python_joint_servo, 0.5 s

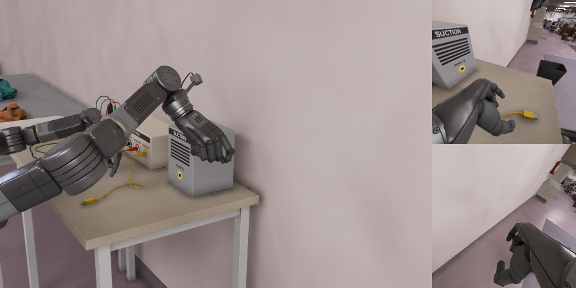R joints 139 48 -109 79 -104 100 -85, 558 -401 295, 25 9 -97, 34 -94 0, 29, tips 15 16 107, 16 78 107, 7 44 74, -10 40 66, -22 39 59. L joints 78 51 -60 80 123 -80 -9, 492 191 84, -49 -42 -77, -65 76 0, 35, tips 15 -12 125, 15 -81 125, 7 -43 74, -10 -40 66, -22 -39 60. Torso joints 241. Base. Camera -56 -1349 702, 52 80 -31, 84 -54 2
right.servo_j([2.435, 0.841, -1.910, 1.386, -1.813, 1.742, -1.476])
right.gripper.move(0.029)
right.move_thumb(0.015, 0.016, 0.107)
right.move_index(0.016, 0.078, 0.107)
right.move_middle(0.007, 0.044, 0.074)
right.move_ring(-0.010, 0.040, 0.066)
right.move_little(-0.022, 0.039, 0.059)
left.servo_j([1.364, 0.884, -1.055, 1.402, 2.142, -1.388, -0.153])
left.gripper.move(0.035)
left.move_thumb(0.015, -0.012, 0.125)
left.move_index(0.015, -0.081, 0.125)
left.move_middle(0.007, -0.043, 0.074)
left.move_ring(-0.010, -0.040, 0.066)
left.move_little(-0.022, -0.039, 0.060)
torso.move(0.241)
base.move(0.000, 0.000, 0.000)

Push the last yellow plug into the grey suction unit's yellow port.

right.servo_j([2.434, 0.841, -1.911, 1.387, -1.813, 1.741, -1.475])
right.gripper.move(0.030)
right.move_little(-0.021, 0.039, 0.059)
left.servo_j([1.376, 0.717, -1.099, 1.271, 2.188, -1.616, -0.406])
left.move_index(0.015, -0.082, 0.126)
left.move_little(-0.021, -0.039, 0.060)
